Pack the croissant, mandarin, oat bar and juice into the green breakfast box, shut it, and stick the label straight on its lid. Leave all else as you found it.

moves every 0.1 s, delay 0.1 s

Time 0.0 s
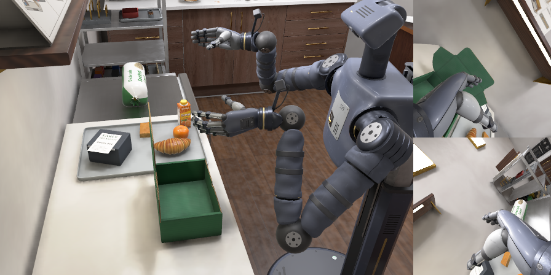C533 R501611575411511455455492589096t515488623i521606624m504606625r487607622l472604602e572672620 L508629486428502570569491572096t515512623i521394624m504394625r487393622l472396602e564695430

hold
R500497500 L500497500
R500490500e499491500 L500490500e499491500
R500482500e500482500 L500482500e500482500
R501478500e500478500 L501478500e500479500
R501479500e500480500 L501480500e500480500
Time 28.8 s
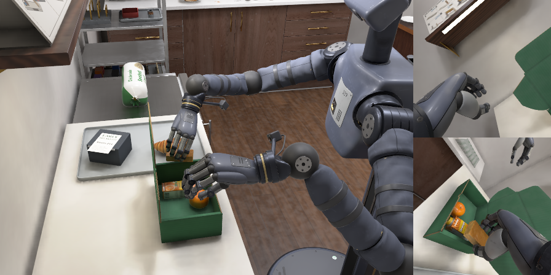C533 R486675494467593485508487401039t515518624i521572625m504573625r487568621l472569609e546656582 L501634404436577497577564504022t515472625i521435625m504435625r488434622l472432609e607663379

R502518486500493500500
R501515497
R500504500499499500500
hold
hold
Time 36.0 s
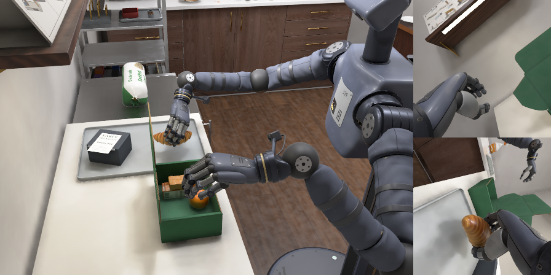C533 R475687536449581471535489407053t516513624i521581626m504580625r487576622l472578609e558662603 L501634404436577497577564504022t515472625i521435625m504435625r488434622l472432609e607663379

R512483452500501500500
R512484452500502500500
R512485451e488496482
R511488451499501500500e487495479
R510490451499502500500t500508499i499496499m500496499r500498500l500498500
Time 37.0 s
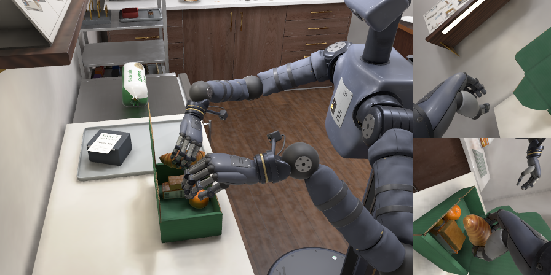C533 R486674482448581474529489405049t516515624i521579625m504579625r487574622l472576609e546659578 L500634404436577497577564504022t515472625i521435625m504435625r488434622l472432609e607663379

R506499450500501501500
R505501453499501501500
R504510466499501500500e498494476
R502517482t499506499e498495491
R500512494e499498498
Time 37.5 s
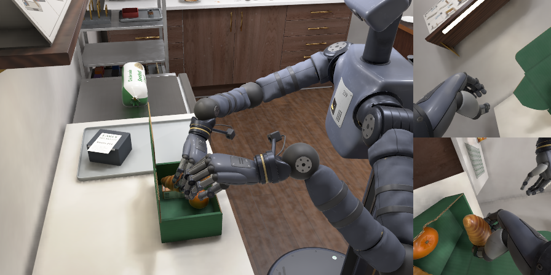C533 R490675457447581476527489404049t516515624i520579625m504579625r487574622l472576609e544656558 L501634403436577497577564504022t515472625i521435625m504435625r488434622l472432609e607663379

R500504500
hold
hold
R500512500e499498504
R500526501e501503504
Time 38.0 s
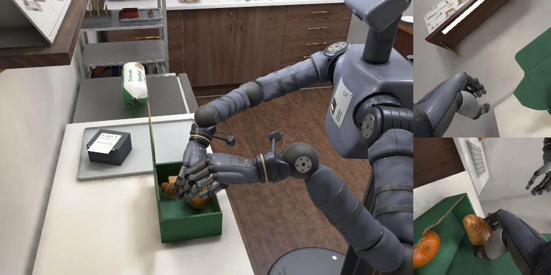C533 R490678455447581475526488404049t515516624i520579625m504579625r487574622l472576609e544655558 L501634404436577497577564504022t515472625i521435625m504435625r488434622l472432609e607663379

R500532502e504510501
R501533501e506513499
R500529500e504509499
R501524500e500502500
R500518500
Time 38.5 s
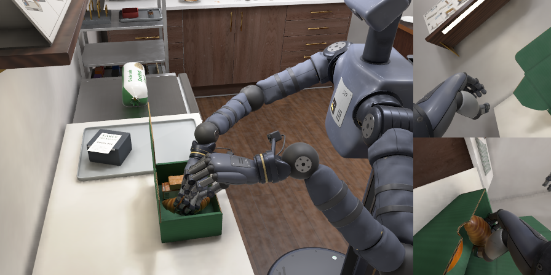C533 R490695455447581475526488404048t515516624i520579625m504579625r487574622l472576609e546659559 L500634404436577497577564504022t515472625i521435625m504435625r488434622l472432609e607663379

R500514501t499504500m500498500
R501508500t500501500i500499500m500499500
Rt500499500i500501500m500501500r500501500l500501500
Rt500498500i500503500m500502500r500503500l500503500
Rt500497500i500504500m500504500r500504500l500504500
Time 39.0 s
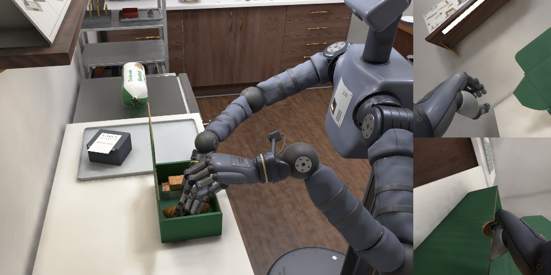C533 R490701455447581475527488404050t515514624i520579625m504579625r487574622l472576609e546661558 L500634404436577497577564504022t515472625i521435625m504435625r488434622l472432609e607663379

Rt500496500i500505500m500505500r500505500l500505500
Rt500492500i500507500m500507500r500513500l500513499
hold
Rm500504500l500507499
hold
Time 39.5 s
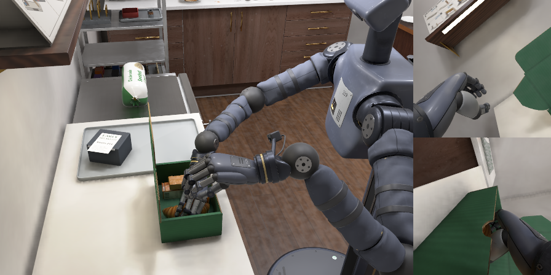C533 R490701455447581475527488404066t515507624i521588625m504587625r487587622l472590608e546661558 L500634404436577497577564504022t515472625i521435625m504435625r488434622l472432609e607663379

R500500501
hold
hold
hold
R500485500 L492495516500499499500
R500470500 L483490532500498498500
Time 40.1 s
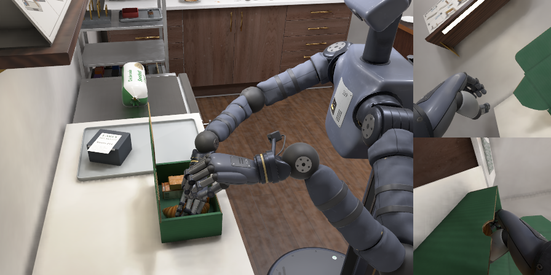C533 R490700455447581475527488404069t515505624i521589625m504589625r487589622l472591608e546661558 L500634404436577497577564504022t515472625i521435625m504435625r488434622l472432609e607663379

R499464501 L480487537500498497500e458479502
R499466502m500499500r500499500l500499501 L480487538500498497500e448496516
R499466505499502500500t500494500i500506500m500505500r500506500l500504499 L479486541501498497500e440502527
R497466512498503499500 L478485545501497497500
R494468524494506497500 L476483547500497496500
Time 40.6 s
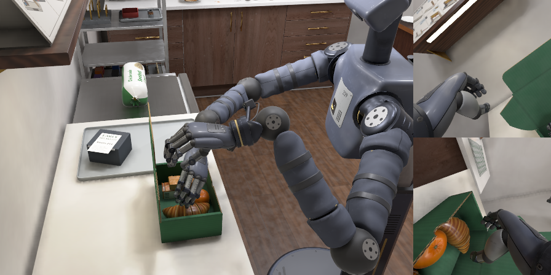C533 R490681457447581476525487404074t515502624i521592625m504591625r487592622l472593608e543653561 L489627425441581495580559508022t515472625i521435625m504435625r488434622l472432609e582657384

R492472538491509496500r500501500 L474483547500497496500
R491475545489511496500e505501543 L472485546500496495500
R490475546489512496500l500501500 L471490542500495495500
R490475545489512496500 L477499531500496496500
R491476543489511496500 L487511518501498498500t500499500i500501500r500501500l500501500
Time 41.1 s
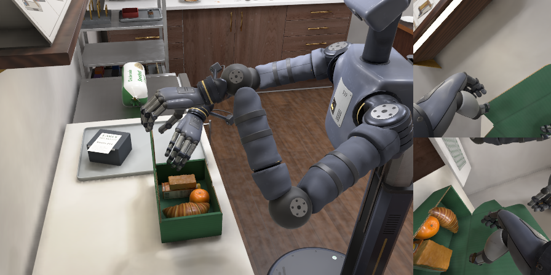C533 R484666479447580471505469405080t515499624i521594625m504594625r487595622l472595607e544651580 L474620449449586491585551515022t515472625i521435625m504435625r488434622l472432609e552649407

R490476542489511496500 L496519507t500494500i500505500m500504500r500505500l500505500
R489476543489512495500 L501522501500500500500r500505500l500505500
R485477543488513495500 L502516500t500495500i500505500m500504500r500505500l500506500
R481479543486514495500 L501507500t500495500i500505500m500504500r500505500l500506500
R476483539485516494500 Lt500495500i500505500m500504500r500505500l500506500
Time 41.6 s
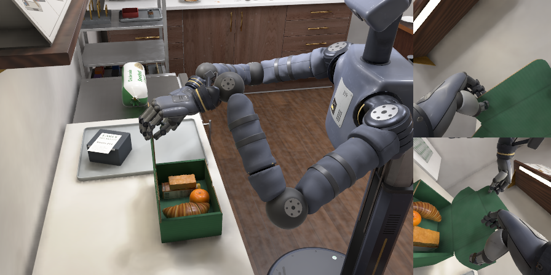C533 R477653502447577465480449417080t515499624i521594625m504594625r487595622l472594607e551653598 L472629452451587490585550516011t515466625i521441626m504439625r488440622l472438610e551653411

R470488532484517494500 Lt500495500i500506500m500504500r500505500l500506500
R463496517484517494500 Lt500500499i500506500m500505500r500506500l501501500
R457506502485517494500 L500501499t500500499r500501500
R456512493486515495500 L504502500500500503500i500501499m500505500
R461513490488513496500 L511504501499500508500t500497499i500503499m499500500r500502499l500501499
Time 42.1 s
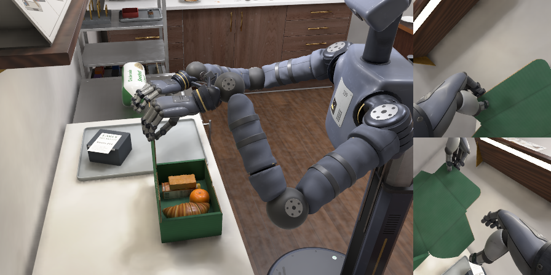C533 R457650513445573460450432446080t515499624i521594625m504594625r487595622l472594607e552658597 L472629452450586490585551516004t515465625i521446626m504446625r487446622l473442610e552653411

R474510492492509498500 L518506503498500513500t501491498i499507498m500500499r500502499
R490504495497504499500 L521509503497500515500t502485496i499510497m500501499
L521514503497500515500t502482494i499513495m501503498r501503499
L519519503497500516500e527521484
L515524502497500517500e530522486
